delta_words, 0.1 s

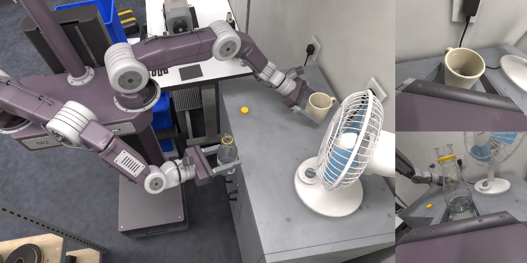R 43 737 387, 88 26 39, 41 0 -91, 58. L 387 813 601, 79 49 -37, -43 0 -90, 110. Camera 855, -8 83 55, 100 9 0

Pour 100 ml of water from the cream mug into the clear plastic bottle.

R up 1 close 6 L left 1 up 1 away 1 tipaway 0
